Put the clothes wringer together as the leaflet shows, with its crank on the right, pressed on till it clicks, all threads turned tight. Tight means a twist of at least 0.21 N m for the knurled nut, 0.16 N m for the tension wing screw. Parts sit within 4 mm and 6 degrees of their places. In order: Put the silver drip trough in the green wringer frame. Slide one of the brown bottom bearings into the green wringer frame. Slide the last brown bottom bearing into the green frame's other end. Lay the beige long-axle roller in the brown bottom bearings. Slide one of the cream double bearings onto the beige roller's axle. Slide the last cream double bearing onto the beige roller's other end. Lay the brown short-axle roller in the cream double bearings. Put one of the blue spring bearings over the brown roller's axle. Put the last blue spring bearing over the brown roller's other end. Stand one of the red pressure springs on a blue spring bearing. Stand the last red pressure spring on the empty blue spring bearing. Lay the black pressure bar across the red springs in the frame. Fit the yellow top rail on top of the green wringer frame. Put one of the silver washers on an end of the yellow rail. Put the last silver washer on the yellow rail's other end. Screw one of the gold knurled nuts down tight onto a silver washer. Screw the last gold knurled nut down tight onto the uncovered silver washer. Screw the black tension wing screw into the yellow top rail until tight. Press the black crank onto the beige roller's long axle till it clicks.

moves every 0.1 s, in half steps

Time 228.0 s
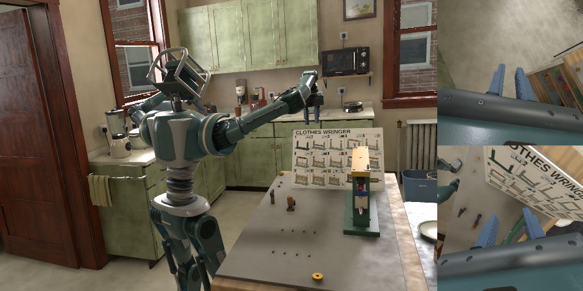C513 R600581668500600499591500543045e568543603 L467568797555577534553500415020e376558748

R427500616500452500500
R427500616500452500500e480486592
R428502614502452500500e473488594
R428506612502454500500
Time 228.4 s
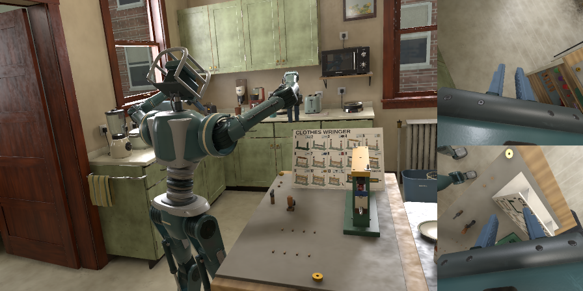C513 R584581694500600499569500572045e563541623 L467568797554577534553500415020e376558748

R431516607500454500500
R444546589500460500500
R458578566502470500500
R477598538502482500500
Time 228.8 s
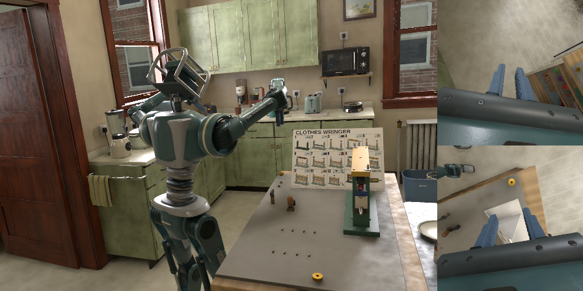C513 R571591713500600499545501590045e558546640 L467568797555577534553500415020e376558748

R492606515502490500500
R499610504500494500500
R500610500500496500500
R500608500e511544498
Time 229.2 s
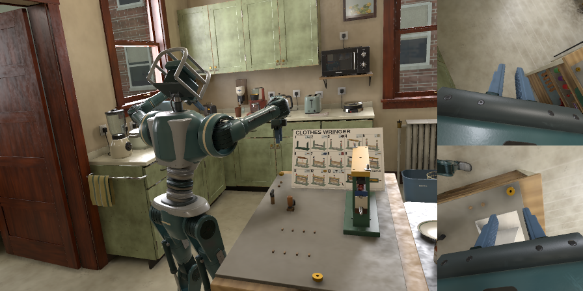C513 R570615715500600499539501592045e561557641 L467568797555577534553500415020e376558748

R502608499502496500500e508544500
R500606500
R500598500500496500500
R500570500
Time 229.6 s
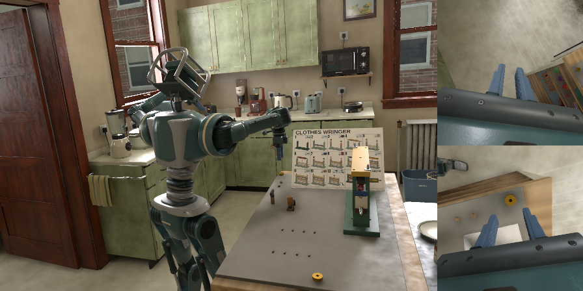C513 R570638715500600500537500593045e561567642 L467568797555577534553500415020e376558748

R500544500
R500522500
hold
hold
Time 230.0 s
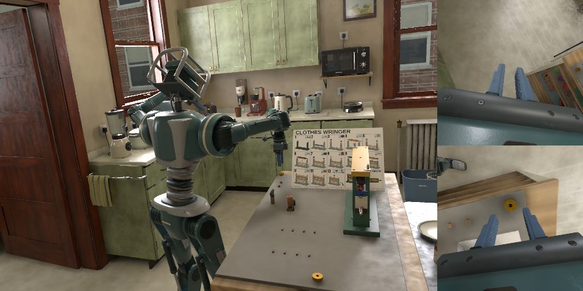C513 R570644715500600500536500593045e561570643 L467568797555577534553500415020e376558748

hold
R500516500
R500536500
R500548502
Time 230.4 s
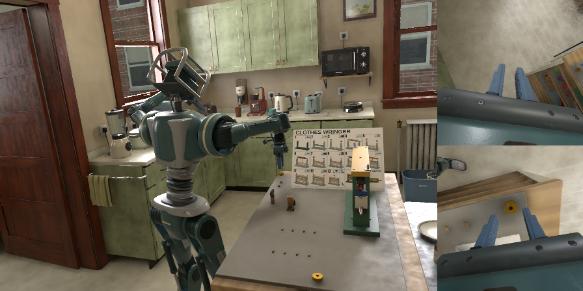C513 R570649715500600500536500593045e561572643 L467568797555577534553500415020e376558748

R500548502
R500542502
R500532500
R500520500
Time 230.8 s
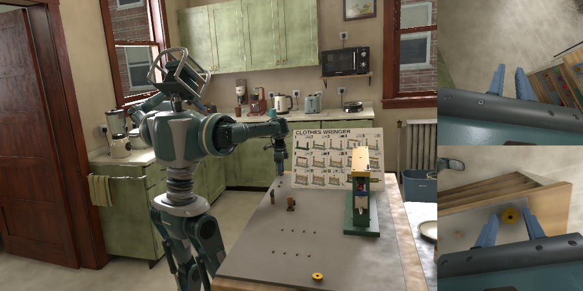C513 R570658715500600500536500593045e560578645 L467568797555577534553500415020e376558748

R500512500
R500506500
hold
hold
R500500500500498500496
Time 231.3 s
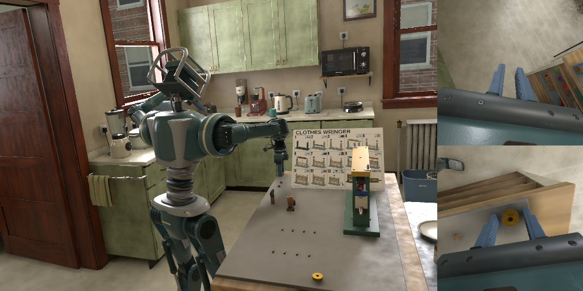C513 R570659715500600500536500593045e559579645 L467568797555577534553500415020e376558748

hold
hold
R500500500500500500496
hold
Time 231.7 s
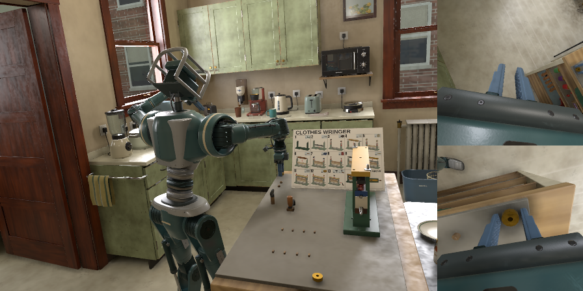C513 R570659715500600500535500594037e559579645 L467568797555577534553500415020e376558748

R500500500500502500496
hold
R500500500500500500496
hold
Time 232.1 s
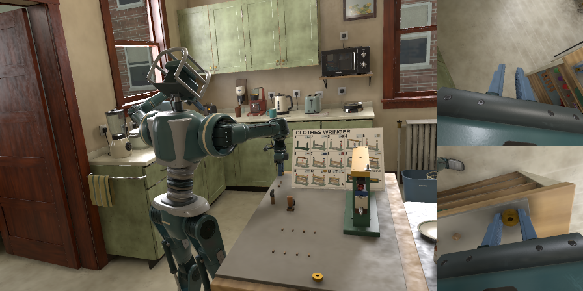C513 R570659715500600500536500593029e559579645 L467568797555577534553500415020e376558748

R500500500500500500496
hold
R500500500500500500496
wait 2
R500498500
R500486500
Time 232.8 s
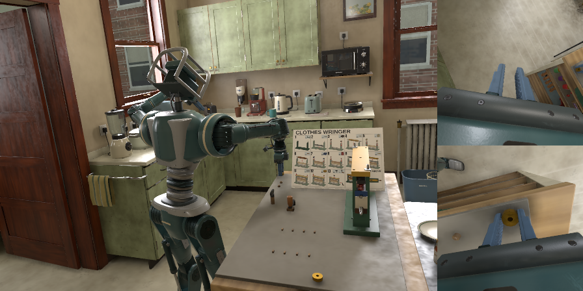C513 R570659715500600500536500593027e559579645 L467568797555577534553500415020e376558748

R500468500
R500436500
R500406500
R500384500
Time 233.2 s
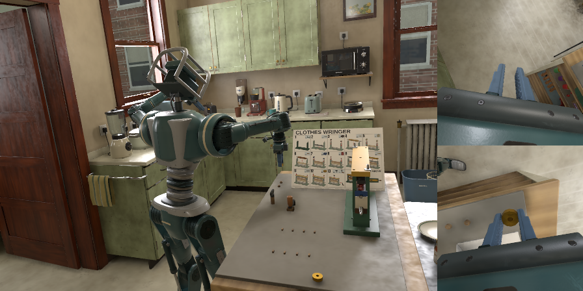C513 R570642716500600500536500593027e561571643 L467568797555577534553500415020e376558748

R499376498
R499372498e498430491
R500372500
R500370498
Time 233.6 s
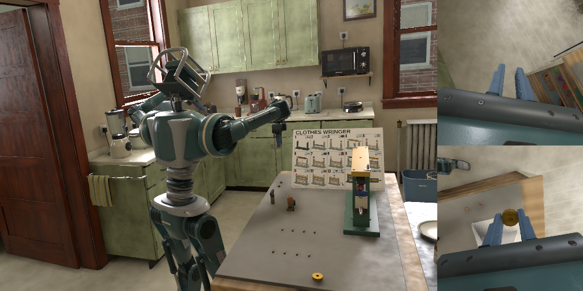C513 R570618715500600500536500593027e561557641 L467568797555577534553500415020e376558748

R504372491
R517380473
R532394452
R548420427
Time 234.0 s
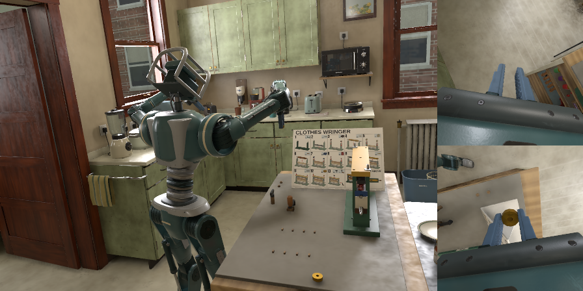C513 R575589708500600500536500593027e560546636 L467568797555577534553500415020e376558748

R559448407
R568474395
R571492391e526500408
R571500391e519504410
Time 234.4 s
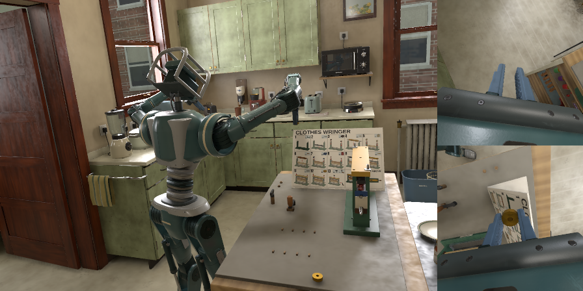C513 R588584688500600500536500593027e566544617 L467568797555577534553500415020e376558748

R569500393e514510415
R569500393e509514420
R569500393e505514427
R571500391e501516434
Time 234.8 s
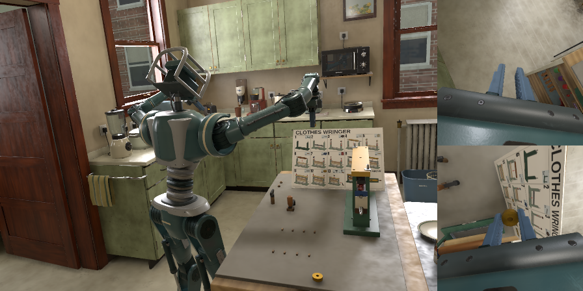C513 R605584661499600500536500593027e569547599 L467568797555577534553500415020e376558748

R571500391e497512442
R571502393
R568504395
R565512398
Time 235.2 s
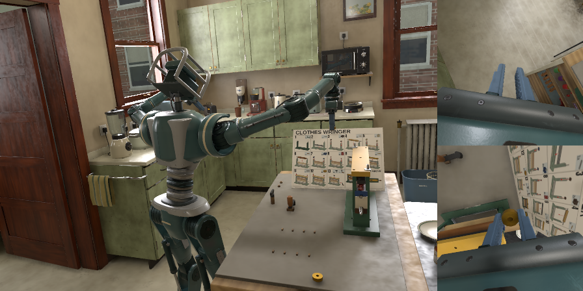C513 R620585637499600500536500593027e568550588 L467568797555577534553500415020e376558748

R564518404
R560524411
R551526422
R538524443
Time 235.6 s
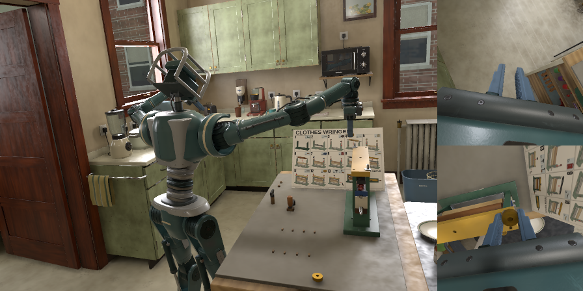C513 R633590618499600500536500593027e568553584 L467568797555577534553500415020e376558748

R523516464500498498500
R510506484
hold
hold
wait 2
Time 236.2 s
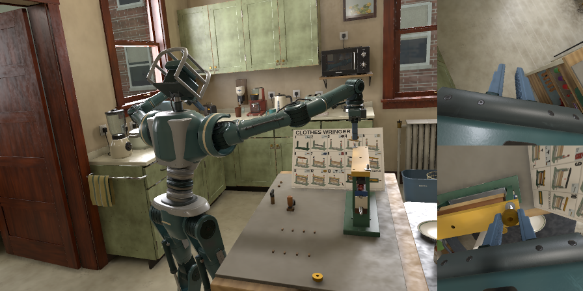C513 R635592615500600500535500594027e568554583 L467568797555577534553500415020e376558748

R500506502
R500514502
R500518500
R500518500500502502500
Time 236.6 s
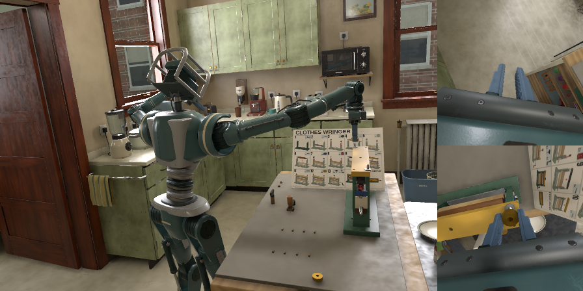C513 R635594616500600500535500594027e569555583 L467568797555577534553500415020e376558748

R500516502
R500514502
R500510500
R500506500
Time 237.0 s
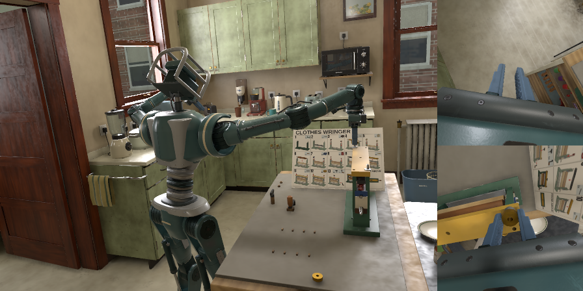C513 R635597616499600500536500593027e569556583 L467568797555577534553500415020e376558748

hold
hold
hold
R500506500500500498492
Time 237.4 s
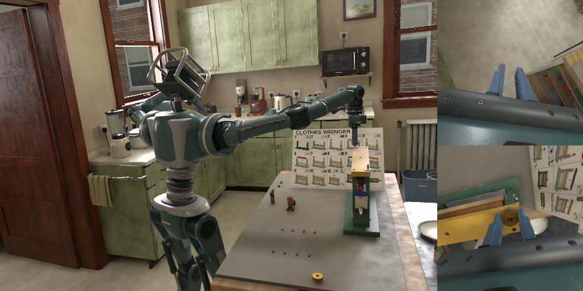C513 R635598616499600500536500593027e569556582 L467568797555577534553500415020e376558748

R500512500500508498500
R500508500500548500504
R500506500500594500500
R500506500500614500500e499496498
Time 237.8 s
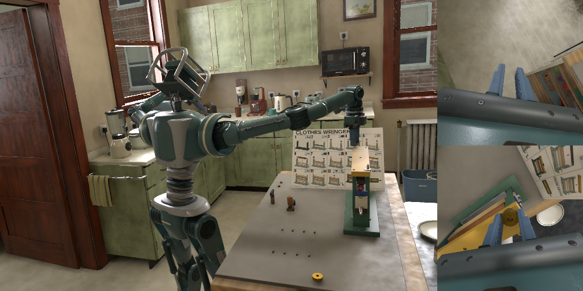C513 R634599616500600500574500567027e569557582 L467568797555577534553500415020e376558748

R500506500500618500500
R500506500502620500500
R500506500502620500500
R500506500500620500500
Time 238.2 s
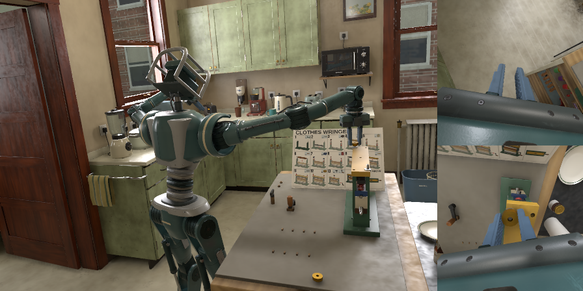C513 R635599616500600500599500485027e569556582 L467568797555577534553500415020e376558748

R500506500500620500500
R500506500500618500500e497496497
R498506500500618500500
R498506500500620500500
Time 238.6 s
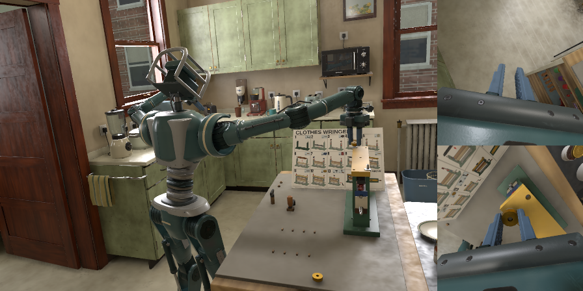C513 R635599616500600500550499414027e568556582 L467568797555577534553500415020e376558748

R498506500501620502500
R498506500501618502500
R498506501500618500500
R498506501500620500500e499496498
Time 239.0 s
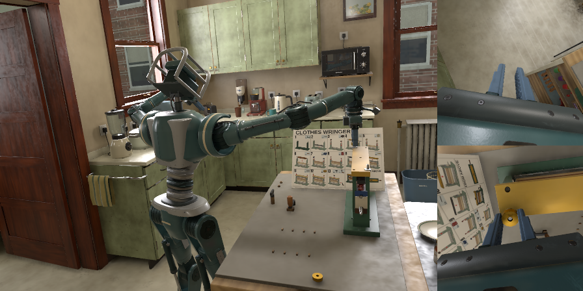C513 R635599615501600500465500406027e568556582 L467568797555577534553500415020e376558748

R498506501502620500500
R498506501502620500500
R500506502501620502500
R500506502501618502500
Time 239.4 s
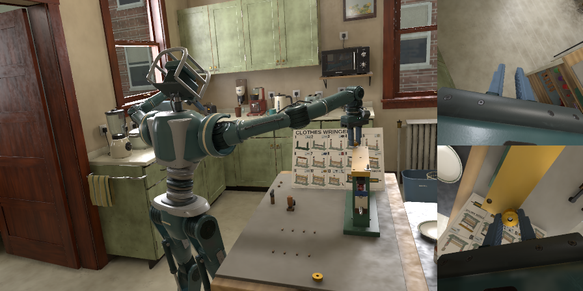C513 R635599615500600500405500469027e568555582 L467568797555577534553500415020e376558748

R500506502500618500500
R500506502500620500500e499496498
R500506502502614500500
R500506502502586500500
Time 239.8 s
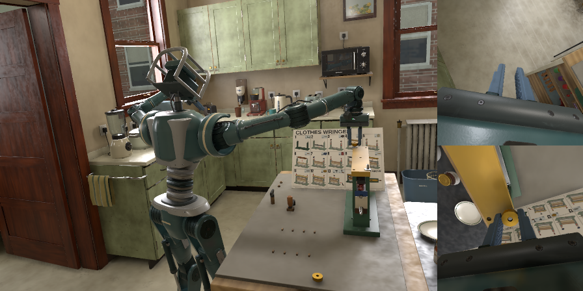C513 R634599615500600500414500550027e568555582 L467568797555577534553500415020e376558748

R500506502502554500500
R500506502500526500500
hold
hold
R500500500
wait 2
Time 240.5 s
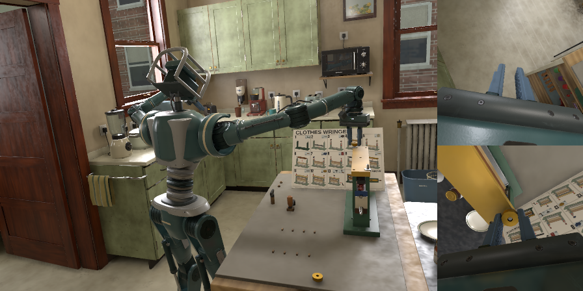C513 R634599615500600500423500564027e568555581 L467568797555577534553500415020e376558748

hold
R500504502500452500511
R500506502500402500500
R500506500500382500500
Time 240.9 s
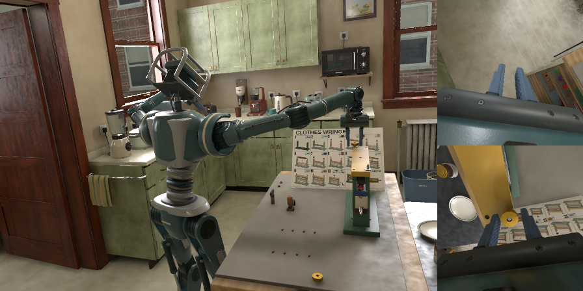C513 R634599616500600500403500522038e568556581 L467568797555577534553500415020e376558748

R500502498500382500500
R500500498500382500500
R500500500500382500500
R500500500500382500500
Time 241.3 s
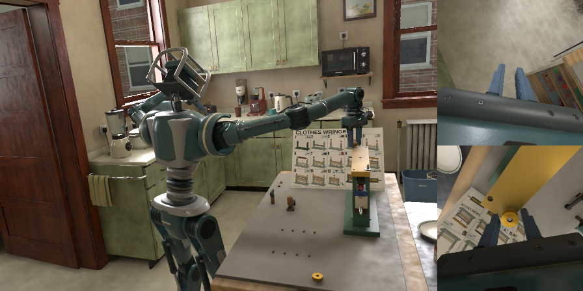C513 R634600616500600500415500447038e568557581 L467568797555577534553500415020e376558748

R500500500498382500500e500494502
R500500500498382500500
R500498500500382500500
R500500500500382500500
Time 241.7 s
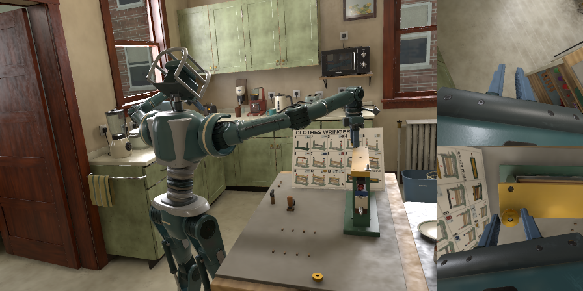C513 R634599616500600500499500400038e568556581 L467568797555577534553500415020e376558748

R500500500500384500500
R500500500500384500500
R500500500500382500500
R500500500500382500500
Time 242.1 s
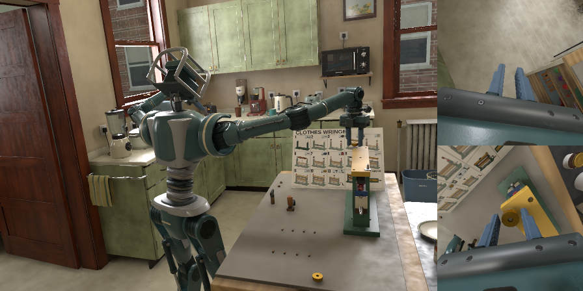C513 R634599616500600500577500436038e569557581 L467568797555577534553500415020e376558748

R500500500500382500500e500496500
R500500500500382500500
R500500500500382500500
R500502500500382500500
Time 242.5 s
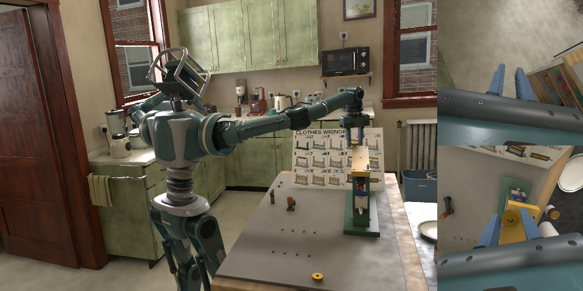C513 R634599616500600500598500519038e569557581 L467568797555577534553500415020e376558748

R500500500500382500500
R500500500500382500500
R500500500500382500500
R500500500500382500500e501496502
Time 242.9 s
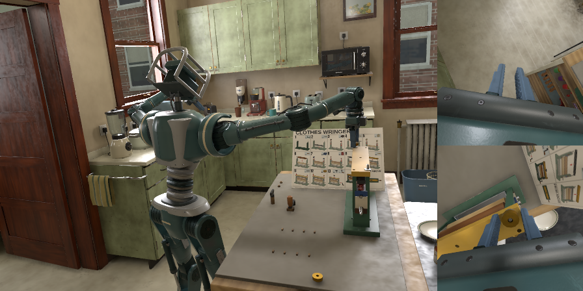C513 R634600616500600500547500588038e569558581 L467568797555577534553500415020e376558748

R500500500500388500500
R500500500500414500500
R500500500500446500500
R500500500500474500500
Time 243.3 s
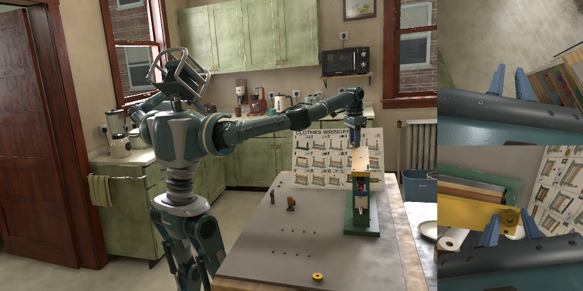C513 R634599616500600500495500600038e569557581 L467568797555577534553500415020e376558748

hold
hold
R500500500500550500483
R500500500498598500500
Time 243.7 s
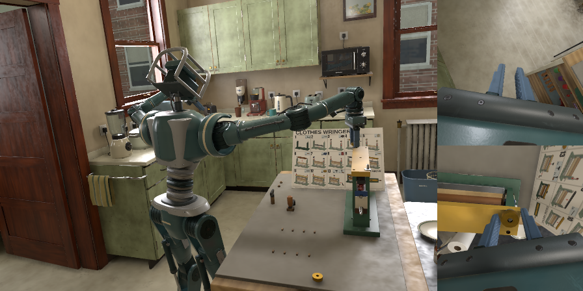C513 R634600616500600500517500599034e569557581 L467568797555577534553500415020e376558748

R500500500500616500500
R502500500500618500500e498494501
R500500500500618500500
R500500500500618500500
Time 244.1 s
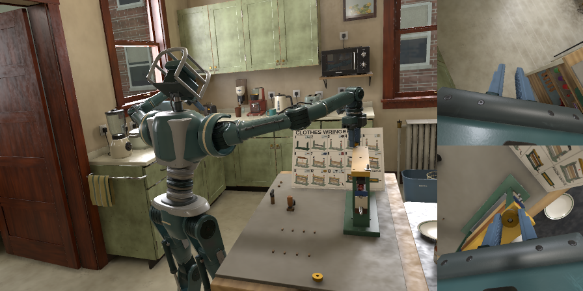C513 R634600616500600500587500550029e569557581 L467568797555577534553500415020e376558748

R500500500500618500490
R500500498500618500500
R500500498500618500500
R500500500500618500500e498494500
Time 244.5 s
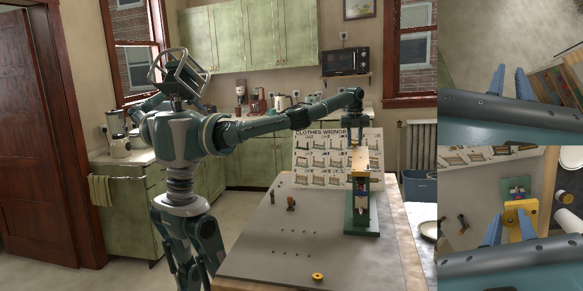C513 R635600616500600500593500464029e569557582 L467568797555577534553500415020e376558748

R498500500500620500500
R498500500500618500500
R498500500500618500500
R498500500500618500500
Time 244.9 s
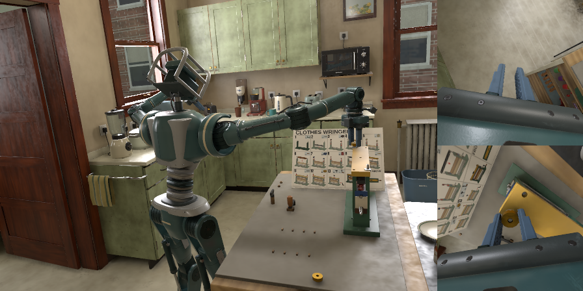C513 R635600616500600500531500405029e569557582 L467568797555577534553500415020e376558748

R498500500500618500500
R498500500500618500500
R498500500500618500500e497492497
R498500501500618500500
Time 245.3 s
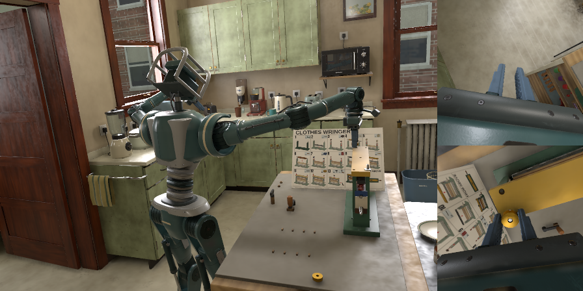C513 R635600615500600500445500416029e568556581 L467568797555577534553500415020e376558748

R498500501500618500500
R498500501500618500500
R498500501500618500500
R500500502500618500500
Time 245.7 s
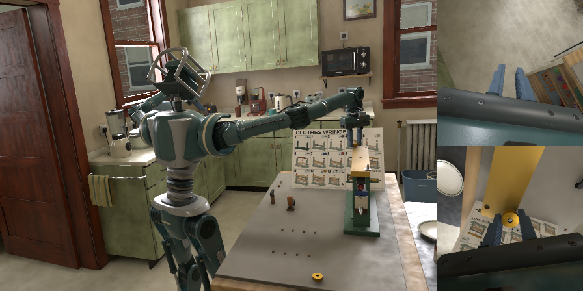C513 R635600615500600500400500490029e568556581 L467568797555577534553500415020e376558748

R500500502500618500500
R500500502500612500500
R500500502500584500500
R500500502500552500500
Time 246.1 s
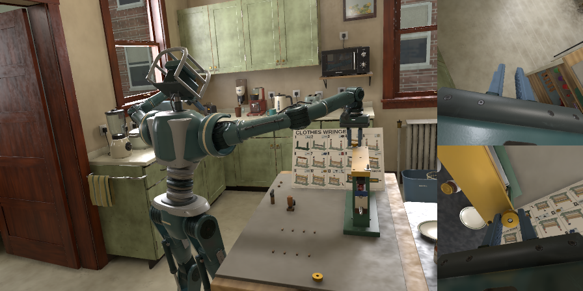C513 R634600615500600500418500558029e568556581 L467568797555577534553500415020e376558748

R500500502500526500500
hold
hold
R500500502500450500510e501494502
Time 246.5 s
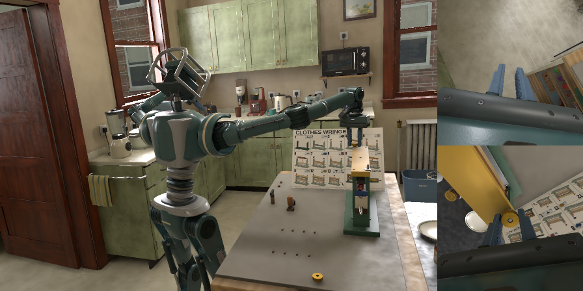C513 R634600615500600500420500560029e568556581 L467568797555577534553500415020e376558748

R500500502500400500509
R500500502500382500500
R500502498500382500500
R500502498500382500500
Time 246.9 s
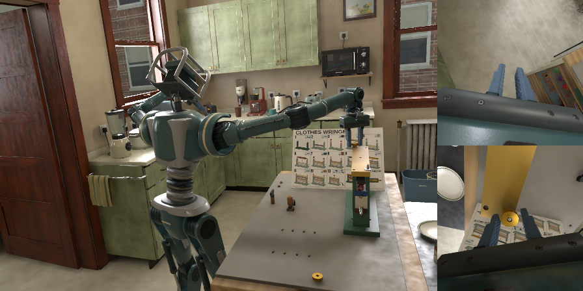C513 R634600616500600500403500477038e568556581 L467568797555577534553500415020e376558748

R500500500500382500500
R500500500500382500500e501496502
R500500500500384500500
R500498500500384500500
